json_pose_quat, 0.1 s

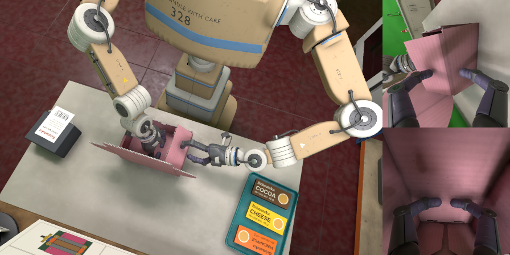R 434 14 -1, -2 26 -96, -99 -10 -1, 15, tips 0 -17 127, 0 15 127. L 424 99 80, 16 -88 -44, 9 46 -88, 50, tips 0 33 133, 0 -33 134. Base. Camera 630 156 854, -35 -9 -93, -39 92 6
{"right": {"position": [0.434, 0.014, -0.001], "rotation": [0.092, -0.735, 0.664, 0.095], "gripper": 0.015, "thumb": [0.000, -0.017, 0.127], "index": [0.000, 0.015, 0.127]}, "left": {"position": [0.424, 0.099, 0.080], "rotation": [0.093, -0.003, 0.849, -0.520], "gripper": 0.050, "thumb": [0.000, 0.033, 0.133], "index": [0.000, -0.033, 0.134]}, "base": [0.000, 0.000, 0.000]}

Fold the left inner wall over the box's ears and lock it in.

{"right": {"position": [0.432, 0.013, -0.007], "rotation": [0.089, -0.735, 0.665, 0.097], "gripper": 0.024, "thumb": [0.000, -0.020, 0.130], "index": [0.000, 0.020, 0.130]}, "left": {"position": [0.427, 0.093, 0.066], "rotation": [0.131, 0.009, 0.893, -0.431], "gripper": 0.018, "thumb": [0.000, 0.021, 0.130], "index": [0.000, -0.013, 0.127]}}
